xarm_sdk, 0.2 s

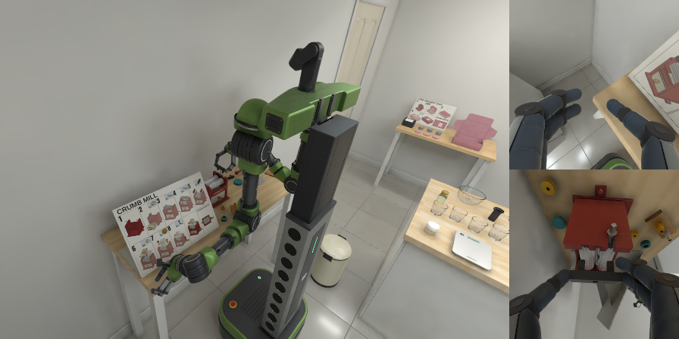R 459 -17 183, 1 65 -76, -99 -11 -11, 61, tips 0 -39 146, 12 36 146, -12 41 147. L 170 592 46, 41 50 -77, 78 -63 0, 32, tips 0 25 145, 12 -24 146, -12 -24 147. Base. Camera -421 886 981, 49 -69 -53, -76 -64 11
right.set_servo_cartesian([459.2, -17.4, 183.4, -171.8, 39.6, -78.3])
right.set_gripper_position(408)
right.move_thumb(0.0, -39.4, 145.7)
right.move_index(11.5, 35.6, 146.4)
right.move_middle(-11.5, 40.9, 146.8)
left.set_servo_cartesian([170.3, 591.9, 46.0, 180.0, -40.0, 50.9])
left.set_gripper_position(218)
left.move_thumb(0.0, 25.3, 145.4)
left.move_index(11.5, -24.2, 146.3)
left.move_middle(-11.5, -23.9, 146.6)
base.move(0.0, 0.0, 0.0)

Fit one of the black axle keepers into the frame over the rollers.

right.set_servo_cartesian([457.3, -17.9, 179.3, -173.0, 39.5, -79.2])
right.set_gripper_position(306)
right.move_thumb(0.0, -35.5, 145.6)
right.move_index(11.5, 35.9, 146.4)
right.move_middle(-11.5, 34.5, 146.8)
left.set_servo_cartesian([170.3, 592.0, 46.0, 180.0, -40.0, 50.9])
left.set_gripper_position(216)
left.move_thumb(0.0, 25.1, 145.3)
left.move_index(11.5, -24.7, 146.2)
left.move_middle(-11.5, -23.7, 146.6)
